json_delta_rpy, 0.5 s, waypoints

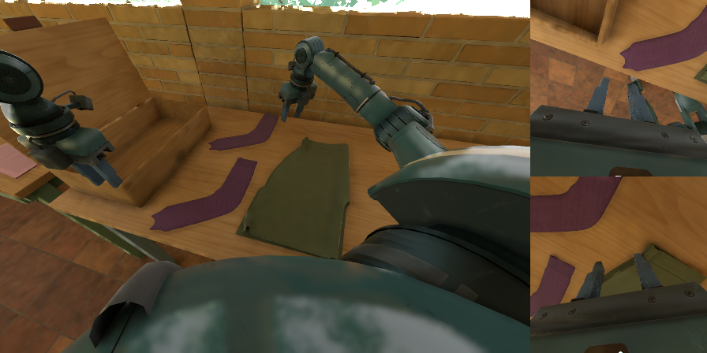R 565 -419 145, 22 0 -98, -4 -100 -1, 49. L 486 133 187, 0 0 -100, -61 -79 0, 32. Base. Head -30 48. Camera 97 -40 477, 58 -34 -74, -50 -87 0

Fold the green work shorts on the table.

{"right": {"position": {"x": -39.6, "y": -68.6, "z": -22.8}, "rotation": {"roll": 2.6, "pitch": 6.3, "yaw": 18.4}}, "left": {"position": {"x": 0.0, "y": 0.0, "z": -0.1}}}
